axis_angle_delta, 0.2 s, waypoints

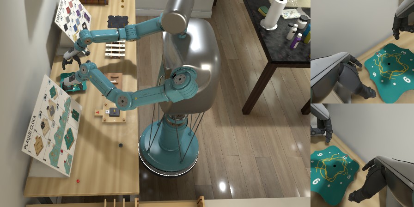R 658 -180 50, -2 11 -99, 99 15 0, 54, tips 15 -1 124, 15 94 125, 6 43 74. L 632 -7 50, 2 -12 -99, -99 -15 0, 54, tips 15 1 125, 15 -94 126, 6 -43 74. Base. Camera 313 1066 1333, -9 -60 -79, -100 4 8

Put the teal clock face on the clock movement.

right position: -0.1 0.0 0.0; rotation: -0.55 -0.79 -0.28 0.2; gripper: 5.4; thumb: 0.1 0.0 0.0; index: 0.0 0.0 0.0; middle: 0.0 0.0 -0.1
left position: 0.0 0.0 0.0; rotation: -0.98 0.02 -0.17 0.6; gripper: 5.2; thumb: 0.0 0.0 0.0; index: 0.0 0.1 0.0; middle: -0.1 0.7 -0.1
base: 0.0 0.0 0.0
